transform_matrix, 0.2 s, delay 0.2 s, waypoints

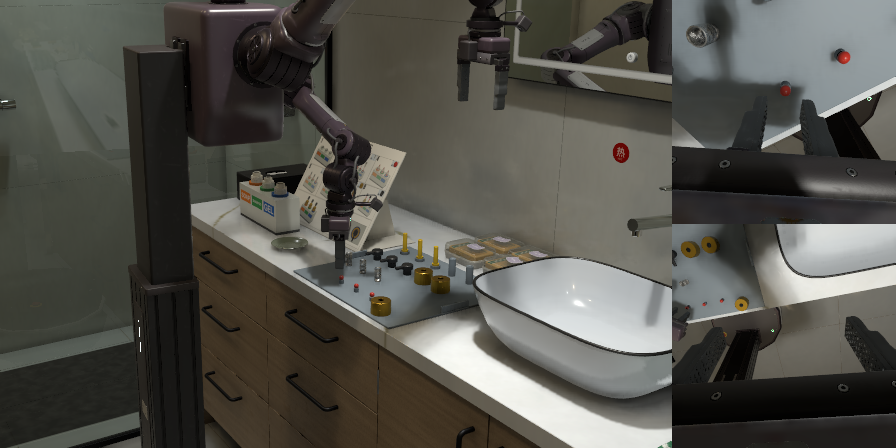R 460 -320 498, 0 0 -100, 0 -100 0, 110. L 335 47 63, 0 0 -100, -51 -86 0, 30. Base. Camera -519 -1685 746, 42 86 -29, 90 -44 0
right matrix: 1.000 0.000 -0.002 0.460 0.000 -1.000 0.001 -0.320 -0.002 -0.001 -1.000 0.498; gripper: 0.110
left matrix: 0.862 -0.506 0.000 0.335 -0.506 -0.862 0.002 0.047 -0.001 -0.002 -1.000 0.063; gripper: 0.030
base: 0.000 0.000 0.000

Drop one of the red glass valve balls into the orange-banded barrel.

right matrix: 1.000 0.000 -0.001 0.460 0.000 -1.000 0.000 -0.320 -0.001 0.000 -1.000 0.498
left matrix: 0.862 -0.506 0.000 0.336 -0.506 -0.862 0.002 0.046 -0.001 -0.001 -1.000 0.055
